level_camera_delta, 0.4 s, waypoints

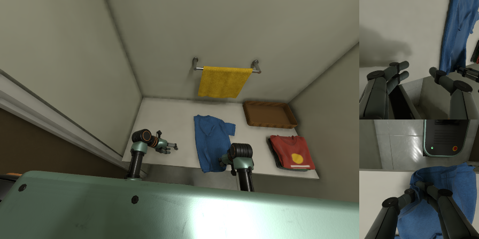R 268 749 169, 0 100 0, -100 0 1, 0, tips 0 -5 146, 12 2 147, -12 6 148. L -46 718 245, 58 82 2, 82 -58 3, 41, tips 0 29 145, 12 -28 147, -12 -29 146. Base. Head 5 57. Camera 790, 0 84 54, 100 0 0

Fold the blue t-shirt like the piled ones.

R498506499t500531480i500477486m500473485 L500500500500500500499t500500500i500500500m500500500 B500500500
